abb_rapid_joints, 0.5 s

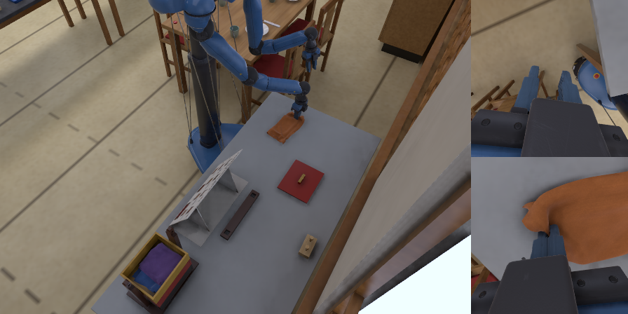R joints -38 31 46 -1 -79 46, 489 102 17, 0 -2 -100, -13 -99 3, 4. L joints 25 -1 120 5 -108 -53, 426 354 176, 21 0 -98, -49 -87 -11, 30. Torso joints 771. Base. Camera 957 -1233 1531, -33 48 -82, 83 56 0
T_ROB_R: MoveAbsJ [-38.3,31.3,46.3,-1.0,-78.6,45.9], vmax, fine, tool0;
T_ROB_R: g_MoveTo 3.8;
T_ROB_L: MoveAbsJ [24.7,-0.6,119.6,5.1,-107.8,-52.5], vmax, fine, tool0;
T_ROB_L: g_MoveTo 30.2;
Set_torso [771.4];
Set_base [0.0,0.0,0.0];

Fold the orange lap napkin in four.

T_ROB_R: MoveAbsJ [-38.1,29.9,49.9,-0.7,-80.5,45.6], vmax, fine, tool0;
T_ROB_R: g_MoveTo 0.0;
Set_base [0.1,0.0,0.0];
